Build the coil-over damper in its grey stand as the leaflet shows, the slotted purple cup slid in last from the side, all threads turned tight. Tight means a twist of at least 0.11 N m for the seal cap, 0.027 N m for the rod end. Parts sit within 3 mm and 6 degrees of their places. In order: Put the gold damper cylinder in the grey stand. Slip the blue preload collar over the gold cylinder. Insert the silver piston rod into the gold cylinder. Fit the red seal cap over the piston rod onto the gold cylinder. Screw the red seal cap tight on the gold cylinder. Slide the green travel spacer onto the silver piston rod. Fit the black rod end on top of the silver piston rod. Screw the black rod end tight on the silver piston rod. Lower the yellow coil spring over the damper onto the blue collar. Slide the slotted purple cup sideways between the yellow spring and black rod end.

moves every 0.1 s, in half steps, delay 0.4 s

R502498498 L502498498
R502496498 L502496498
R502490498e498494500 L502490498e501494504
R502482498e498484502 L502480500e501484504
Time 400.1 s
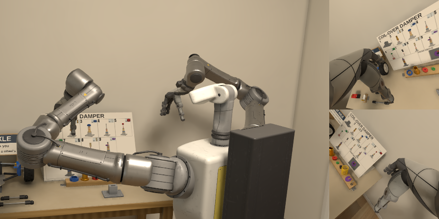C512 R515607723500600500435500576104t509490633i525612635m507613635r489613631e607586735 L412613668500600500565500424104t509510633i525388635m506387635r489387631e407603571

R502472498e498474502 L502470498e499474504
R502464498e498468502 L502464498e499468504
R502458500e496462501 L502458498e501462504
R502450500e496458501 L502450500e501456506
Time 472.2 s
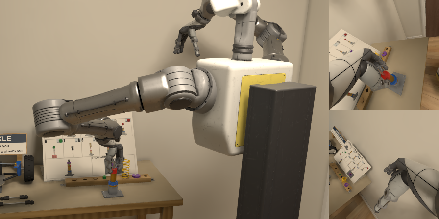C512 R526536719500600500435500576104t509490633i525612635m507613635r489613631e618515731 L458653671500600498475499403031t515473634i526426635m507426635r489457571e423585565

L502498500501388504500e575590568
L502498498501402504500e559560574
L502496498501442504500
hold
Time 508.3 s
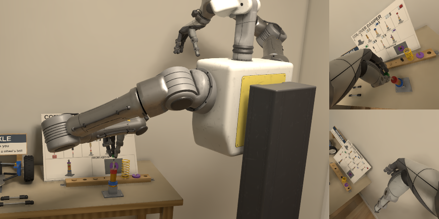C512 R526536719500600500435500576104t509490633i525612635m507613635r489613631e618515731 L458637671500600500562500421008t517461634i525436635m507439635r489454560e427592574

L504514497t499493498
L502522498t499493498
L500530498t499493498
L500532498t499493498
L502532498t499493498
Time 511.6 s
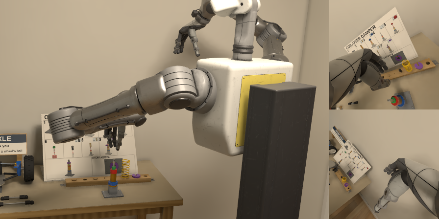C512 R526536719500600500435500576104t509490633i525612635m507613635r489613631e618515731 L457634690500600499552499415029t515471634i526427635m507427636r489456570e428589587

L499594506504518501500
L499580496502514500500
L501560494502510500500
L501536496502506500500
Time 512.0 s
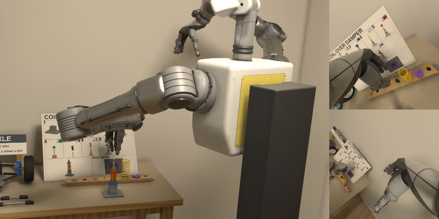C512 R526536719500600500435500576104t509490633i525612635m507613635r489613631e618515731 L457649704500600499539499408029t515472634i526427635m507427636r489457571e433592598

L500516498
hold
hold
hold
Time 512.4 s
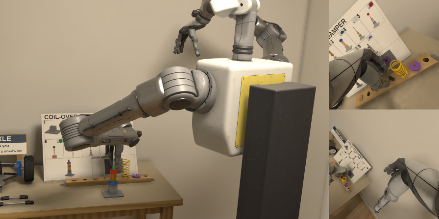C512 R526536719500600500435500576104t509490633i525612635m507613635r489613631e618515731 L457661704500600500532500405029t515472634i526427635m507427636r489457571e435597597

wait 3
L499510496i500499500m500501500
L499522496t500495499i500502500m500503499r500500499
L499530496500502500500t500499500i500501500m500501500r500500501
L502528498t500498500m500502500r500500501
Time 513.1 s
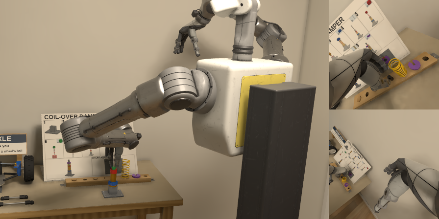C512 R526536719500600500435500576104t509490633i525612635m507613635r489613631e618515731 L457662704500600500531500405029t515472634i526427635m507427636r489457571e436599596

L502526498t500494499i500503500m500504499r500500498
L502520498t499500500i500501500m500501500r500500499
L499512496m500498500
Lt499504501r500500501
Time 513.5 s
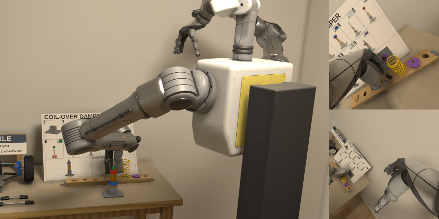C512 R526536719500600500435500576104t509490633i525612635m507613635r489613631e618515731 L456667704500600500530500405025t515469634i526428635m507429635r489457571e438601596

Lr500500501
hold
hold
hold
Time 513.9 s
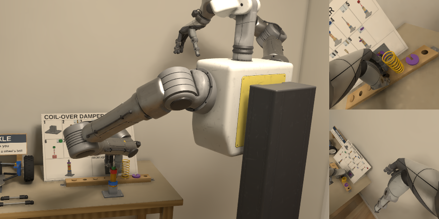C512 R526536719500600500435500576104t509490633i525612635m507613635r489613631e618515731 L457671704500600500530500405024t515469634i526429635m507429635r489457571e439603596

L500498500t501496500i500503500m500503500
L500500500t501494500i500504500m500505500
Li500504500
Lt501495500i500504500m500505500
Lt501496500i500504500m500505500
Lt501496500i500505500m500505500
Lt501496500i500505500m500505500
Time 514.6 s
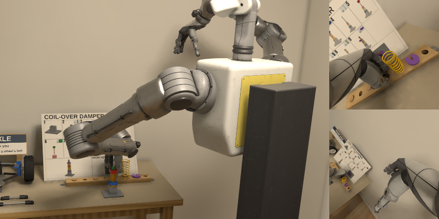C512 R526536719500600500435500576104t509490633i525612635m507613635r489613631e618515731 L456672704500600500530500405018t516466634i526432635m507432635r489457571e439603596

Lt500499500i500505500m500505500
Lt500500499i500499500m500503500
L500496498t501494498i499502499m500501499r500500499
L500484498t501489497i499504498m500502498r500500497
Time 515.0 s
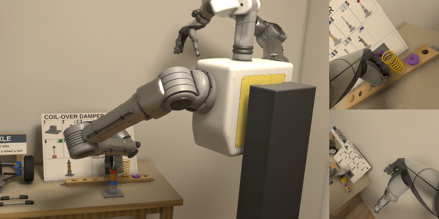C512 R526536719500600500435500576104t509490633i525612635m507613635r489613631e618515731 L456672704500600500530500405008t516462635i526436636m507438635r489457571e439603596

L500468498502498500500t501492498e490482503
L502446498502490500500t500494499r500500497e487476506
L501430496500482500500t500495499r500500497
L502414498498474500500t500494498r500500497
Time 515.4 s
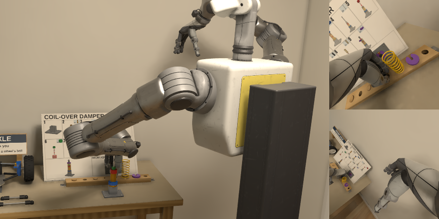C512 R526536719500600500435500576104t509490633i525612635m507613635r489613631e618515731 L456671704500600500530500405006t517461634i526437636m507440636r489457571e439603596

L499404496498470500500t501493498r500500497
L502402488500468500500t501492497m500504498r500499497
L502406473500468500500t501492497r500499497e487472510
L503420449498468500500t501492498i499505499e485476494
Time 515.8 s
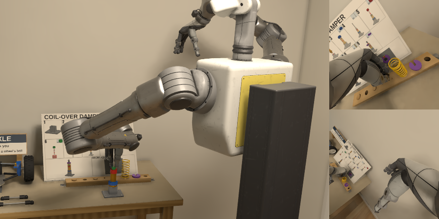C512 R526536719500600500435500576104t509490633i525612635m507613635r489613631e618515731 L456659704500600501539501408006t517460635i526438635m507439635r489457567e436598597

L503440425498468500500t500492498r500499498e487490480
L505466408498468500500e489506463
L506486402498468500500e491516455
L504498404498470500500t501492497r500499499
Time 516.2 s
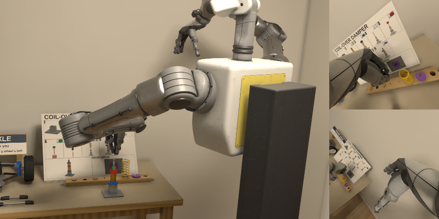C512 R526536719500600500435500576104t509490633i525612635m507613635r489613631e618515731 L457640701500600501559501419005t517460634i526438635m507440635r489456563e433593597

L505506412498472498500
L505514435498478498500
L502518459498486500500
L501514482498492500500
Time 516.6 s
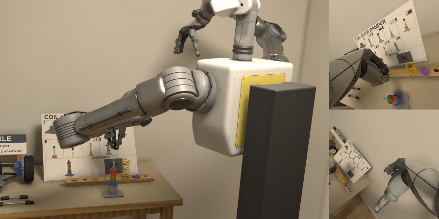C512 R526536719500600500435500576104t509490633i525612635m507613635r489613631e618515731 L458633685500600501574501433005t517460634i526438636m507440635r489455561e431595590

hold
L502500498498500500500
hold
hold
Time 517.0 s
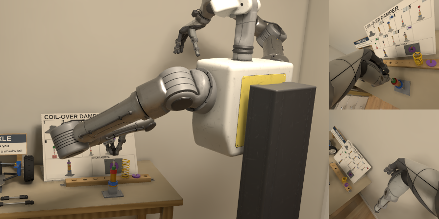C512 R526536719500600500435500576104t509490633i525612635m507613635r489613631e618515731 L458636670500600501584500446005t517460634i526438636m507440635r489454560e432600582

hold
hold
L502500498502500500500
L504502499504498499500
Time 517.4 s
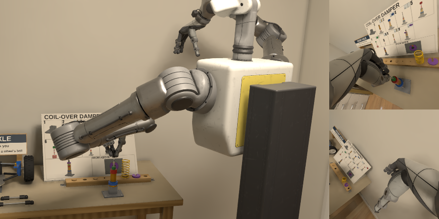C512 R526536719500600500435500576104t509490633i525612635m507613635r489613631e618515731 L458636670500600500585500447005t517460634i526438636m507440635r489454560e432600582

L504506497506498499500
L502508498
L500510498502500500500
L500512498t500493498m499503499
L502510498
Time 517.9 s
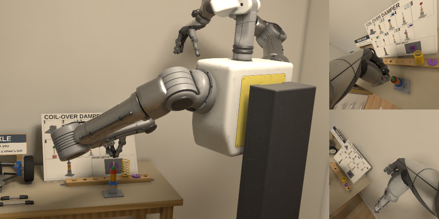C512 R526536719500600500435500576104t509490633i525612635m507613635r489613631e618515731 L459637671501600503585501447005t517460634i526438636m507440635r489454560e433601581

L502504498
hold
hold
L500504498
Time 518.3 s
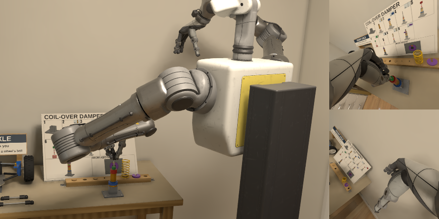C512 R526536719500600500435500576104t509490633i525612635m507613635r489613631e618515731 L459640670501600503585501447005t517460634i526438636m506440635r489454560e433602580

L500506498
hold
hold
L500504498500502498500t500488497i498507497m500504498
L500504498500504498500t501485495i498509496m500506497
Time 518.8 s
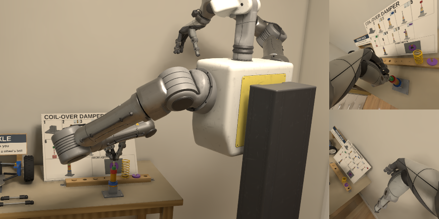C512 R526536719500600500435500576104t509490633i525612635m507613635r489613631e618515731 L459640671501600504585501447004t517460634i526438636m506440635r489454560e434603580

L501504496500512500500t501485495
L501504496500524500500t501485495
L499504496500548500500t501485495m500506497
L497504496500580500500t500485495
L497504496500604500500t500485495
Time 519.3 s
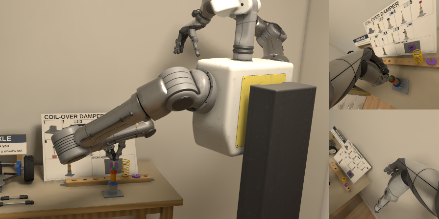C512 R526536719500600500435500576104t509490633i525612635m507613635r489613631e618515731 L459640671501600504584501445003t517459634i526439635m506440635r489454560e433602579

L499504496500612498500t500485495
L499504496500612498500t500485495
L498504498500612498500t500485495
L498504498499612496500t500486495
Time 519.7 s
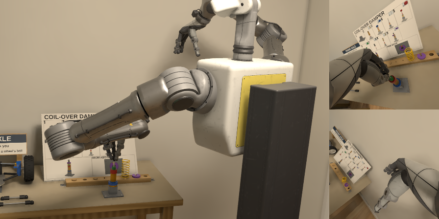C512 R526536719500600500435500576104t509490633i525612635m507613635r489613631e618515731 L459640671502600502561501421003t517459634i526439635m506440634r489454560e428596572

L496504499499608496500t500486495
L496504501500608498500t500485495m500506498
L498502500500612498500t500485495
L504502499500616498500t500486495
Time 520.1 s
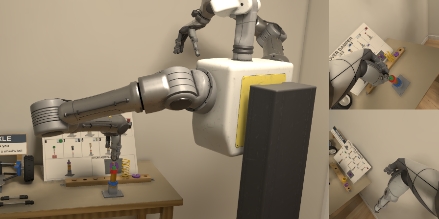C512 R526536719500600500435500576104t509490633i525612635m507613635r489613631e618515731 L458640670502600499474499404003t517459634i526439635m506440634r489454560e418567568

L506502499497614496500t500486495i497510497
L506502499498614498500t500486495
L506504499498614500500t500486495
L504504499498612502500t500486495
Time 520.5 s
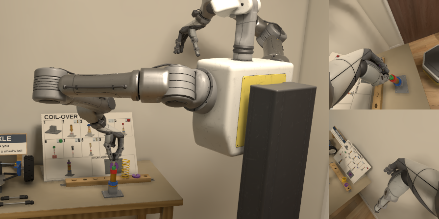C512 R526536719500600500435500576104t509490633i525612635m507613635r489613631e618515731 L457640671500600498413500452003t517458634i526439635m507440635r489454560e419559584

L504504497496612503500t499486495
L504504497496612503500t499486495
L504504497498614502500t499486495i498510496
L504504497498588502500t499486495
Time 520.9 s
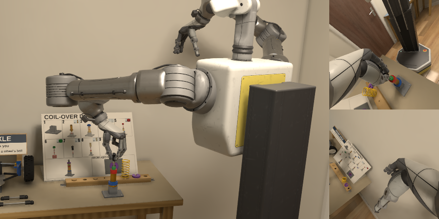C512 R526536719500600500435500576104t509490633i525612635m507613635r489613631e618515731 L458640671500600499405500531003t517458634i526438636m506441635r489454560e425564604

L502504498498544502500t499486495
L499504496498514502500t499486495
Lt499486495
Lt499486495
